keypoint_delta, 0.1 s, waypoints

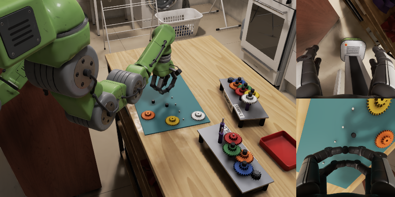R 41 705 979, 0 100 -1, -69 -1 -73, 8, tips 18 -13 131, 18 12 131, -18 6 131, -18 -6 130. L -365 657 903, 0 100 0, 90 0 -44, 126, tips 18 74 147, 18 -74 147, -18 -74 147, -18 74 147. Base. Camera 762, -2 61 79, 100 4 0

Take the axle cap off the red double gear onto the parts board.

R484511523494499497508500508t500505498i500493496m500493496r500506497 L500500500501500499501501499 B500500500
